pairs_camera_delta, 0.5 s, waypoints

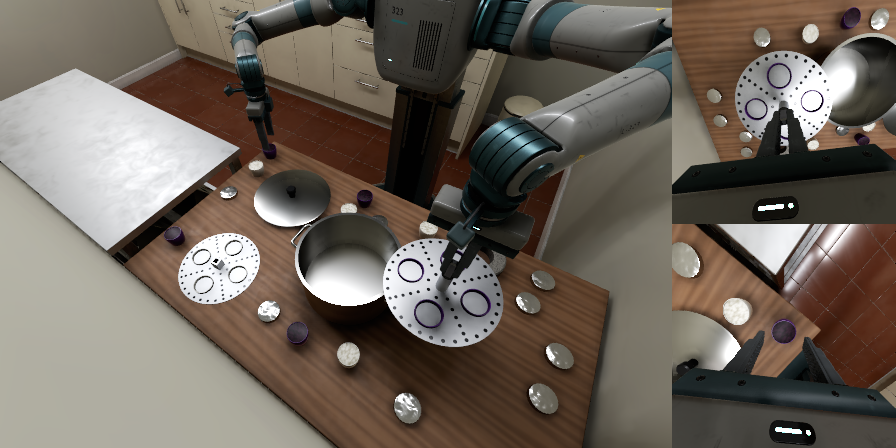R -251 -315 1133, 4 60 80, 8 -80 60, 72. L 211 78 558, 4 60 80, -84 -41 35, 12. Base. Camera 1586, -4 -60 -80

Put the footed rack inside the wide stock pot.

R: position x=-1 y=+3 z=+5 | L: position x=-142 y=-71 z=+54 rotation rx=+0.0 ry=+1.1 rz=+1.6 grip=-12 | base forward=+0 left=+0 turn_left=+0.0
